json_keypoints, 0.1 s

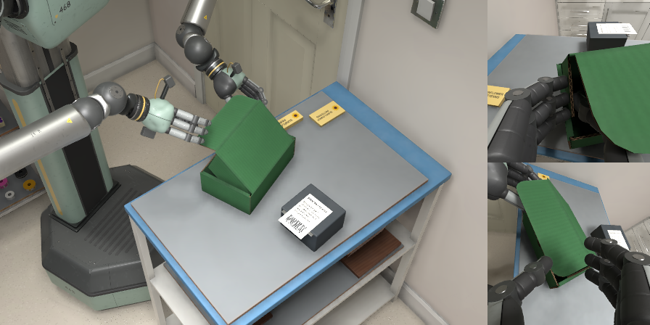R 449 -15 1004, 59 55 -59, 80 -38 46, 40, tips 0 -30 145, 23 28 146, 0 28 147, -23 28 147. L 503 181 909, 89 -14 -44, -20 -97 -11, 0, tips 0 11 145, 23 -9 146, 0 -6 146, -23 -3 144. Base. Camera 1091 -815 2137, -33 53 -78, 85 53 0
{"right": {"points": [377.9, -81.1, 1074.3, 425.1, -3.8, 990.1, 473.3, -26.6, 1017.5], "thumb": [0.0, -29.8, 145.2], "index": [23.0, 27.7, 146.4], "middle": [0.0, 27.8, 146.7], "ring": [-23.0, 27.7, 146.7]}, "left": {"points": [396.2, 197.9, 961.6, 500.6, 171.6, 907.5, 504.7, 191.1, 909.7], "thumb": [0.0, 11.0, 145.0], "index": [23.0, -8.6, 145.7], "middle": [0.0, -5.5, 146.4], "ring": [-23.0, -3.3, 144.1]}, "base": [0.0, 0.0, 0.000]}

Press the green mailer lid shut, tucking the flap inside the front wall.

{"right": {"points": [397.6, -62.6, 1085.5, 434.3, 13.5, 995.2, 484.8, 0.4, 1024.5], "thumb": [0.0, -29.9, 145.2], "index": [23.0, 27.2, 146.4], "middle": [0.0, 28.3, 146.6], "ring": [-23.0, 27.2, 146.6]}, "left": {"points": [396.9, 196.4, 960.5, 500.5, 169.5, 905.3, 504.9, 188.9, 907.6], "thumb": [0.0, -1.4, 138.8], "index": [23.0, -3.3, 145.1], "middle": [0.0, 2.7, 142.7], "ring": [-23.0, -2.7, 144.4]}, "base": [0.1, 0.0, 0.000]}
